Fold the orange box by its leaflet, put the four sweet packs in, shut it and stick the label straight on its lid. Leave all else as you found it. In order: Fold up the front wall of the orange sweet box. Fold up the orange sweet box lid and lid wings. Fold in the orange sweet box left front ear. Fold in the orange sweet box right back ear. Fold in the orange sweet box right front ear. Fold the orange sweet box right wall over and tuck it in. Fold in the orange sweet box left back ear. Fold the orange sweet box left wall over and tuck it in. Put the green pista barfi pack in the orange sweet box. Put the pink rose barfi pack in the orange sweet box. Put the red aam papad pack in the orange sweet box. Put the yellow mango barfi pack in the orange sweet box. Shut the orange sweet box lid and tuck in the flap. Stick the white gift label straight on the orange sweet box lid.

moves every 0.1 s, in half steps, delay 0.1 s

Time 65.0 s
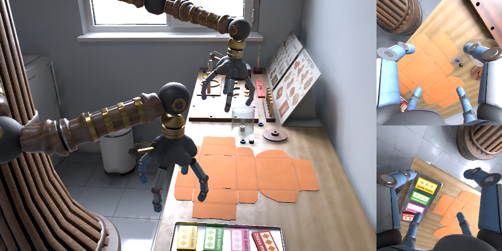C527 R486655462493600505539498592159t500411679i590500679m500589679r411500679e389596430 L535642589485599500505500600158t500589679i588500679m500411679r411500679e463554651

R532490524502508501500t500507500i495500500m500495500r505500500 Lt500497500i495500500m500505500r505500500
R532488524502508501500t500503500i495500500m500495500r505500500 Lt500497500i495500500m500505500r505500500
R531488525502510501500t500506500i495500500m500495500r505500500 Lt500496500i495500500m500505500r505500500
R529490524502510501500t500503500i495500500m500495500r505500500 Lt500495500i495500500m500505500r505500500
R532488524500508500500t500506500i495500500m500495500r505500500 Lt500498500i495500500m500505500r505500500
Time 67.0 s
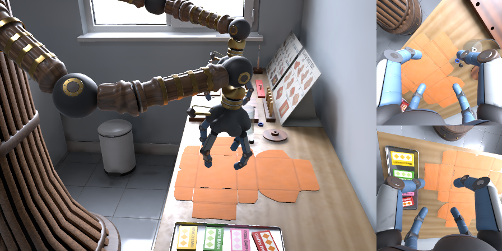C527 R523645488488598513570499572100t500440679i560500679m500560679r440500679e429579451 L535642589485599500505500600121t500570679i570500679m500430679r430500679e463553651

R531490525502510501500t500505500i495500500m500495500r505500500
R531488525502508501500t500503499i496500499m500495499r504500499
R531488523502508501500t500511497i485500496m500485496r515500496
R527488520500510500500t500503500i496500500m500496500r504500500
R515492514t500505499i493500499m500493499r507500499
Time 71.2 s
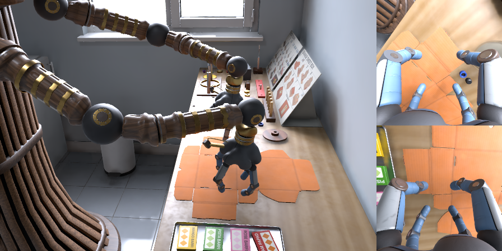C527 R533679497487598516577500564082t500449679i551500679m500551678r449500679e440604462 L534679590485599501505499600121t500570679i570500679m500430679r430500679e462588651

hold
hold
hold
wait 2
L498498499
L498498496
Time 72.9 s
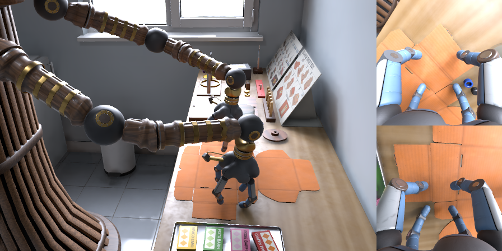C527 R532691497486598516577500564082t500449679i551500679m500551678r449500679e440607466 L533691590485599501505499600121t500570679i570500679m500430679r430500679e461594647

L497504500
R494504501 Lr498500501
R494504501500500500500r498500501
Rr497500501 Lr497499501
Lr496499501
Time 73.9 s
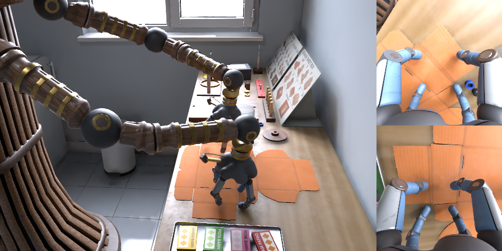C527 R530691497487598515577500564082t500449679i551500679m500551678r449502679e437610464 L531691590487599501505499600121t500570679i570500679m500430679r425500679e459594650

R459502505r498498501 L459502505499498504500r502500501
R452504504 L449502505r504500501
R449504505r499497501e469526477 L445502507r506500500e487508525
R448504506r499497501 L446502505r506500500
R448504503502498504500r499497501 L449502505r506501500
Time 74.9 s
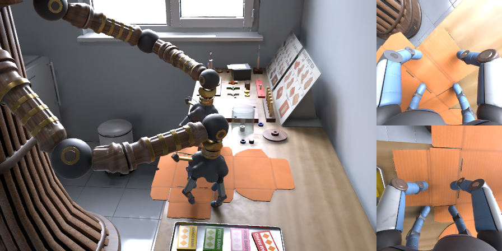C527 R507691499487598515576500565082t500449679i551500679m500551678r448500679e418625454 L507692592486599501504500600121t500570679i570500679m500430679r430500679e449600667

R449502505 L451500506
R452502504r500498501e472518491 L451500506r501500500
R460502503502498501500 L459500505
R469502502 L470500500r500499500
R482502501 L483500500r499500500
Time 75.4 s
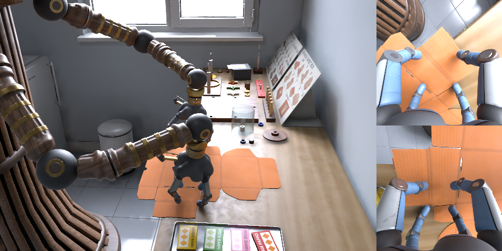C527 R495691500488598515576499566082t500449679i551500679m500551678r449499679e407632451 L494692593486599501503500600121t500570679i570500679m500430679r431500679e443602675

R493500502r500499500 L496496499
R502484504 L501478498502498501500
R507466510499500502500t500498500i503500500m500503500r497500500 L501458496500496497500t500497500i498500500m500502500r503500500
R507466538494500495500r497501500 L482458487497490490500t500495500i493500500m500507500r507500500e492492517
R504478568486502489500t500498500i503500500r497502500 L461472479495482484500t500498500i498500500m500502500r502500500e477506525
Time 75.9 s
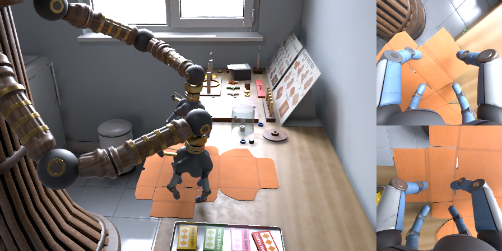C527 R497687504488598514576500565086t500447679i553500679m500553678r447499679e410631452 L493685592489599500499500600116t500568679i568500679m500432679r433500679e442601678

R502490584484502485500t500497500i503500500m500503500r497501500 L452486474494478481500t500498500i498500500m500502500r502500500
R502498581485500486500t500497500 L452494474493478480500t500492499i490500499m500510499r510500499
R500510564488500489500t500497500i503500500m500503500r498500500 L451496471493478480500t500498500i498500500m500502500r502500500
R501516543492500491500e516498522 L450498473494480481500t500495500i495500500m500505500r504500500
R499510522 L451498471494480481500t500495499i493500499m500507499r507500499
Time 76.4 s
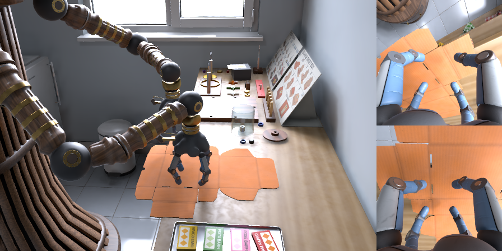C527 R498687522498600501576501565093t500444679i556500679m500556679r444500679e415631460 L482683585507600493481508598104t500563679i561500678m500439678r439500679e433607683

R499502504 L450496470493478480500t500498500i498500500m500502500r502500500
L449496472493478480500t500499500i499500500m500501500r501500500
L449496472495480479500t500493499i492500499m500509499r509500499
L451498471495478479500t500498501i499500501m500501501r501500501
L451498471494478481500t500496501i497500501m500503501r504500501
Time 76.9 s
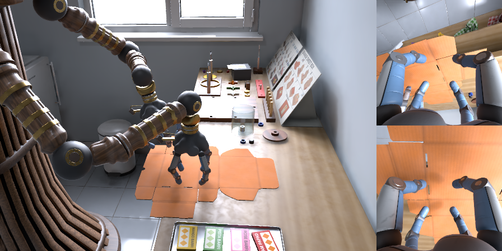C527 R498688524500600500576500565094t500443679i557500679m500557679r444500679e416631461 L468682577531595491462521590089t500555678i554500678m500447678r447500678e420620683

L451498471493480480500t500496501i498500501m500502501r502500501
L450498470494480478500t500494498i492500498m500508498r508500498
L450500470495478479500t500487496i480500494m500520494r520500494
L451506469494478478500t500496500i497500500m500503500r504500500
L456528465493482475500t500499501i499500501m500501501r502500501
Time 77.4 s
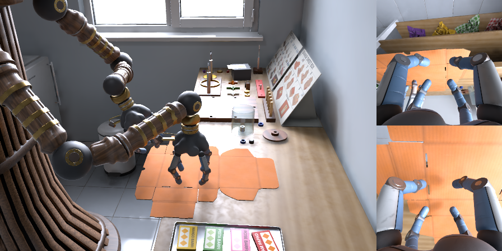C527 R498688524500600500576500565094t500443679i557500679m500557679r444500679e416631461 L457682570548587493451534580067t500545677i542500676m500459676r459500676e413629678

L462548464496486472500t500493499i492500499m500508499r508500499
L474556468498494476500t500501501i503500502m500497502r496500502
L485552476499500482500i505500502m500495502r494500502
L493532490500500490500
hold
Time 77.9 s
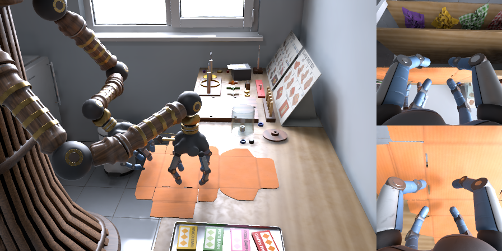C527 R498688524500600500576500565094t500443679i557500679m500557679r444500679e416631461 L450694562566575495453547575072t500546679i546500679m500455679r455500679e408637669

hold
L500498500
hold
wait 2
L500500500
hold
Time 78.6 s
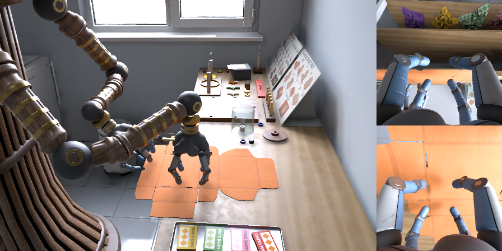C527 R498688524500600500576500565094t500443679i557500679m500557679r444500679e416631461 L450694562566575495453547575074t500547679i547500679m500453679r454500679e408638669

hold
hold
R497508498
R497518498 L500500500
R495522496 L511506496
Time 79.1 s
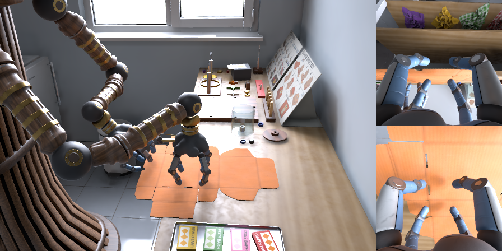C527 R498690523500600500576500565094t500443679i557500679m500557679r444500679e415632461 L451695562566575495453547575074t500547679i547500679m500453679r454500679e408638669

R495520496 L524510491
R497524498 L533504492
R497526500 L535494496
R496524502 L520482500
Rr498501501 L504470501
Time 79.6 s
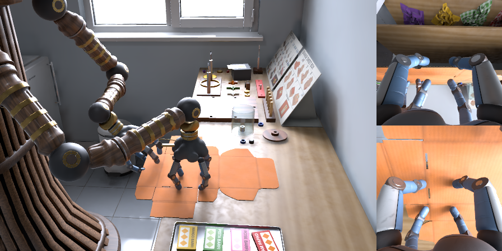C527 R498693523500600500576500565094t500443679i557500678m500557678r444499678e414633462 L458694560566575495453547575075t500548679i547500679m500453679r454500679e410638667

Ri499500501m500500501 L500462500
L504460498
L508460499t500498499
Rr497502501 L511462498t500497499
Rt500500501r497502502 L517462498500500497500t500496499
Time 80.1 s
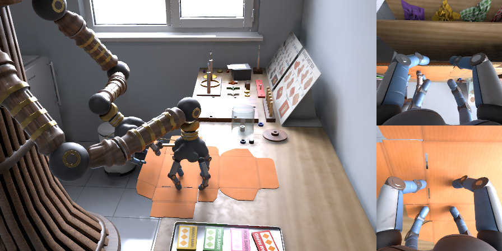C527 R498693523500600500576500565094t500443678i557500678m500556678r444499678e414633462 L460684560566575495453547575076t500549679i549501679m500453679r453500679e411637667

Ri499501501m500501501 L522462497i498499499
L528466496500500497500i497498499
L532472497501500496500t500495499
Rr496503501 L535478496501500496500i496497499
Rr496503502 L538484496499500494500
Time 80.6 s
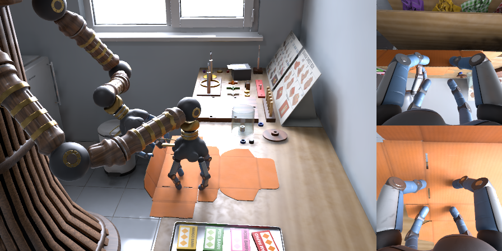C527 R498693523500600500576500565094t500443679i557500678m499557679r444499678e414633462 L467677560568573495454548575074t500547679i549502679m500453679r453500679e414636666

Ri499500502m501501502 L541490495t500496499
L542496497499500494500i495496499
Rm502501501 L541504498t500499499i495495499
Ri499500501r495504502 L540508497t500502500
R497526500499500502500 L534512498500498497500t500503501i495495499
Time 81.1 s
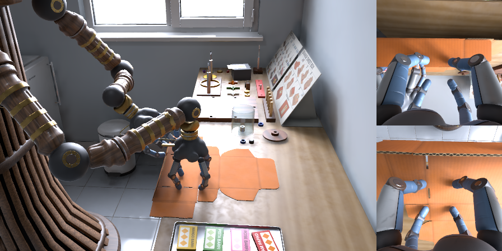C527 R498693523500600501576499565094t500443679i557500679m499557679r444499679e414633462 L478676558570571494456550575071t500544678i548501679m500453679r453500679e416635665

L526512499i495495499
L520514500500500497500
L518514499i497497499
Rr494505502
L504504501i501501500
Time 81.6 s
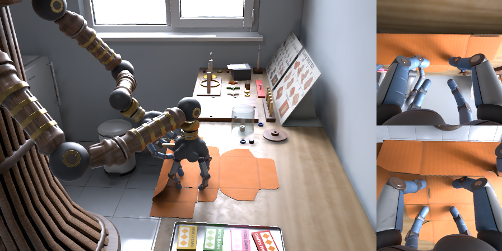C527 R498693523500600501577500564094t500443679i557500679m500556679r444499679e414633462 L483679558571570494456550574074t500546679i544496678m500453679r453500679e417635664

Ri499500500 Lt500501500i503503501
Rt500499499m502502500r493505501 Li503503501
Li503503501
Rr493505502 Li504503501
L499502502
Rm501500501r496503502 L485492504i504503502
Rt500503500i494500499m500495499r504501500 L466482505i504502502
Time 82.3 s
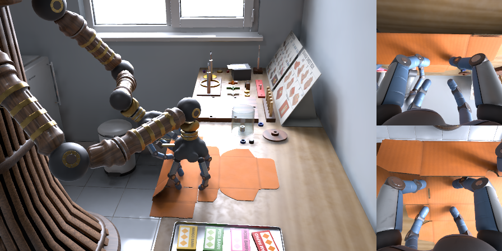C527 R498693523500600501577499564094t500443678i557500678m500557678r444499678e414633462 L483678558571570494456551574074t500547679i545499678m500453679r453500679e417635665

Rt500506499i490500498m500490498r509501498 L455484504502502501500
R494524501t500508499i488500498m500488498r511501498 L452492504502502504500i503501501
L452500504501500506500
Rt500506500i497500500m500496500r502500500 L455506504501500506500i501500500
Rt500504500i503500501m500500501r497500501 L455516504
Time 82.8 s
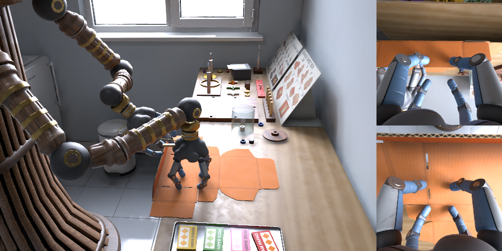C527 R498694523499600500576501565086t500444678i547500676m500549676r453500676e414633462 L472675559570571493456550575074t500547679i549502680m500453679r453500679e414635667

Rt500502501i505500502m500503502r495500502 L459516505500502503500t500502500i501499499m500497500r497500500
Ri506500502m500504502r494500502 L474492515492512497500t500503500m500496500r496500500
Rt500501501i507500502m500505502r493500502 L484466528486522489500t500502500i501499499m500497500r497500500
Rm500505502r493500502 L488454536482526487500t500506500i505499500m500494500r494500500
Rt500500501i507500502m500506503r493500502 L490450537483526490500t500503500i502499500m500498500r497500500
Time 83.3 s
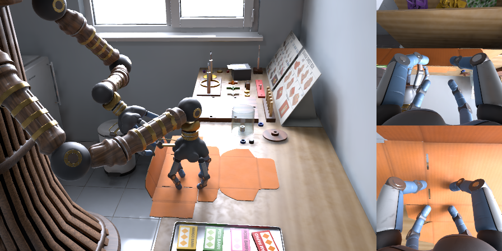C527 R497694523499600499576501565085t500445678i548500677m500549676r452500677e415633462 L463674563570569484464555576080t500550679i550501679m500450679r450500679e413629678

Rr493500502 L499452539484524491500t500507500i507500500m500493500r493500500
Ri507500502 L507456540486520489500t500502500i503500500m500497500r497500500e482408588
Rt500499500 L517464540487516490500t500507500i507500500m500493500r493500500
Rm501507502r494500502 L526470542490514490500t500502500i502500500m500498500r498500500
L535474543492514491500t500507500i507500500m500493500r493500500
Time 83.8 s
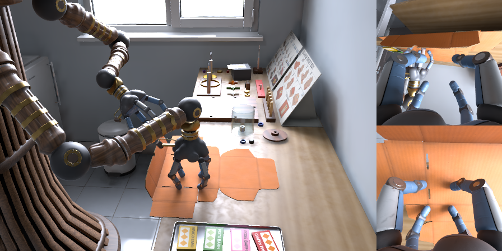C527 R498694523499600499576501565085t500444678i549500677m499548677r450500677e414633462 L465661574571557459487568572097t500559679i558500679m500442679r442500679e406602706

Ri507500502 L539478544492514491500t500502500i503500500m500497500r497500500
L544482545490514490500t500507500i507500500m500493500r493500500
L547482545489514492500t500502500i503500500m500498500r498500500
L547482545490514493500t500507500i507500500m500493500r493500500
R496518502 L545482543492514494500t500502500i503500500m500497500r497500500
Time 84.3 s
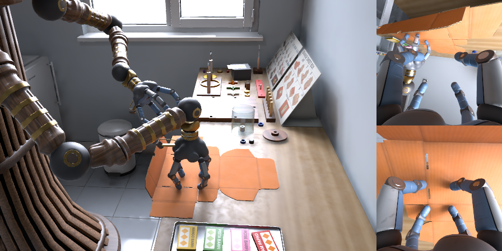C527 R498694523500600500576501565086t500444678i549499677m500549677r450500677e414633462 L475655585570548446500575567109t500565679i564500679m500436679r436500679e398588717

R492496507 L547482540492516494500t500507500i507500500m500492500r493500500
R487472518 L550484537494516495500t500502500i503500500m500497500r497500500
R471468546m500504501r496500501e503500512 L549488529494516495500t500507500i507500500m500493500r493500500
R454480573e501506526 L549492521494516495500t500502500i503500500m500498500r497500500
R448494581500502500500e499512534 L553496512492518497500t500507500i507500500m500493500r493500500
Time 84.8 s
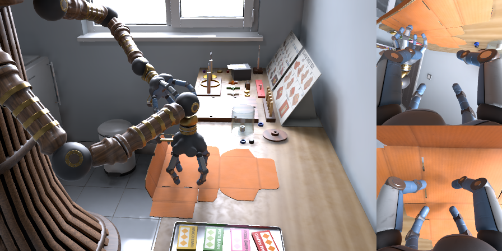C527 R495689528500600500576500565092t500444678i556500679m500555679r445500679e414633463 L489651595563541433513579560123t500571679i571500679m500429679r429500679e392580722

R455500571 L556502502493520500500t500502500i503500500m500497500r497500500
R471516546 L562508491492522501500t500507500i507500500m500492500r492500500
R483528522 L564512480490522503500t500503500i503500500m500497500r497500500
R491528508 L565516473488524506500t500507500i507500500m500493500r493500500
R496522502 L564518470487524508500t500503500i503500500m500497500r497500500
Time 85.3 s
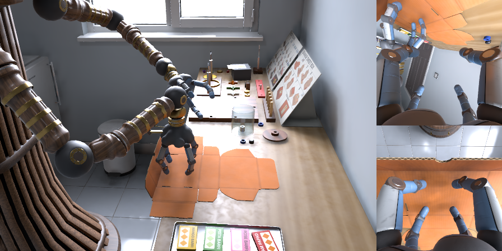C527 R485692544499600500577501564093t500444678i556500679m500556679r444500679e413637471 L505652595548535419524583550138t500579679i579500679m500421679r421500679e403584716

R497516498i501501500 L564520470488524509500t500507500i508500500m500492500r493500500e581538441
R497514498r499501500 L567520470491526508500t500502500i502500500m500498500r498500500e590530432
L570522470494526511500t500506500i507500500m500494500r493500500
L567524470496524515500t500501500i501500500m500499500r498500500
Rm500502501 L551530475496520515500t500506500i506500500m500493500r493500500
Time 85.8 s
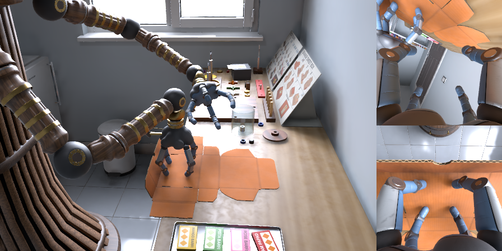C527 R485693544500600500577500564093t500444678i556499678m500556678r444499678e412638471 L525658586519529406526591533154t500587679i587500679m500414679r413500680e432592694

Rt500499501r499502501 L533534482496514515500t500511499i510500499m500489499r490500499
Ri501502501 L516524492497506510500t500514500i516500499m500485499r485500499
Lt500516500i517500500m500483500r483500500
Ri502502501m499502501r498502502 Lt500509501i513500500m500487500r487500500
L497498500501500498500t500505501
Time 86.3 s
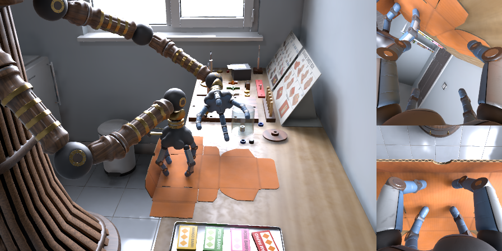C527 R485693544500600500577500564093t500444679i556499678m500556678r444499678e412638471 L531664583508527404520594529193t500606679i606500679m500394679r393500679e440595684

Lt500504500
Rm499502501 Lt500502499
R498514499500500500500t500498500r498502501 L500500497
R496514499499500494500r497502501 L499508494
R494512498500500487500m499503501 L500516490
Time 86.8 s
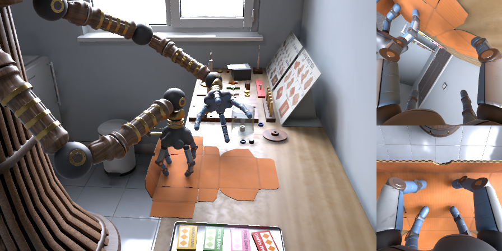C527 R485693544501600500577499564093t500444679i556500678m500556679r444500679e411638470 L531665583508528404520594529195t500610679i610500679m500390679r390500679e441595684

R493512500499500482500t500498501i503502502 L500520487
R493510500497500480500r497502501 L498518486
R494510498497500480500 L498510489
R496510499499502482500t500497501m500502500
R497512498500502487500
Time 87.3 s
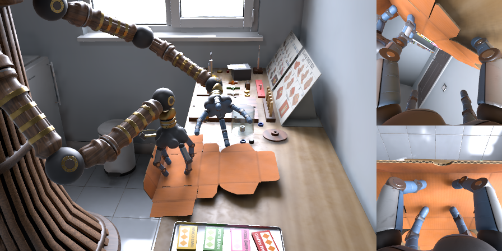C527 R484693545515599499576490564094t500444679i556500678m499557679r443500679e405641469 L531669580508528404520594529195t500610679i610500679m500390679r390500679e441598681

R498512499 L498498496
Ri504502502m501499500 L500500480500502500500
L503500462500506500500
Rm501498500 L502498454502506501500
Ri505502502 L500498453502506501500
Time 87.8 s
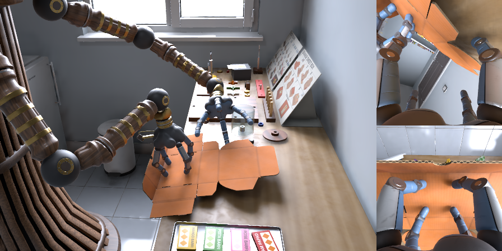C527 R484692545519598498576486564095t500444679i556500679m500558679r443501679e403643468 L532669576506528404521594528195t500610679i610500679m500390679r390500679e443598678

Rt500497501r498501500 L494498458500504497500
L489498462499504494500
Ri506502502 L486496465501504496500
L485494466502504494500
Rt500497500 L484486478502506484500
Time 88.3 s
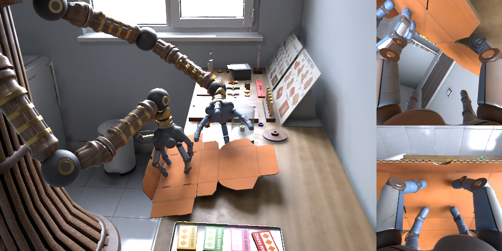C527 R484692545519598498576486564094t500443679i556500679m500557679r443500679e403643468 L530669565502528404524593527195t500610678i610500679m500390679r390500679e447598673

L479478492499508474500t500499501
Ri507503501 L477474501499510472500
L475474504500514470500t500498501
R501514498500500507500r499501501 L475474504500516470500
R504516498500500513500e526484505 L475476504499514472500
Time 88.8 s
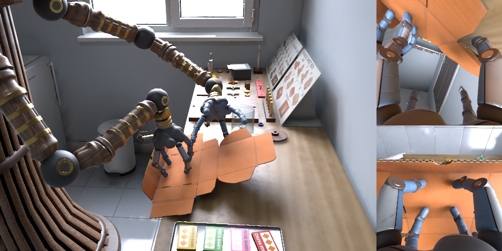C527 R484692545520598498576485564096t500441679i556500679m500557679r443500678e403643468 L524664563500528404546585525195t500611678i610500679m500390679r390500679e443598678

R504516498501500516500t500500501i506501501 L474478505499514472500t500498501
R504516498501500518500t500501500 L471478509500516473500t500497501
R501518498501500518500r499501501 L470478510501516471500
R501518498502498517500t500502500m499500500 L468480509499514472500
Rt500502500 L467484508496514472500t500496501
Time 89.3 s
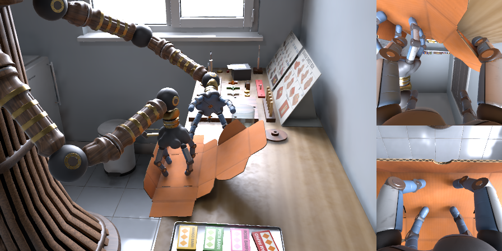C527 R485693544506600500577496564096t500441679i558501679m500557679r443500678e410638470 L516658566494528404572568516195t500611678i610500679m500390679r390500679e438597685

R498516499499500504500 L467490508497514470500
R496514499500500503500i504500501 L464494508497512468500t500496502
Rt500502499 L457500511495512466500
R496514499 L454506511494510468500
Ri503499502r499501502 L456508509494510468500
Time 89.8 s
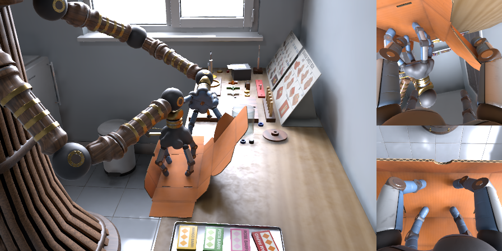C527 R485693544503600500577498564094t500444679i558501679m500557678r443500678e411638470 L506657570492527404590543505195t500610679i610500679m500390679r390500679e428602691

Rt500499501 L456510509495510466500
L457512511495510466500
Rt500499500m501500500 L460516510493510465500
L463518510495510466500t500498500
Ri503498501 L465516507496510472500
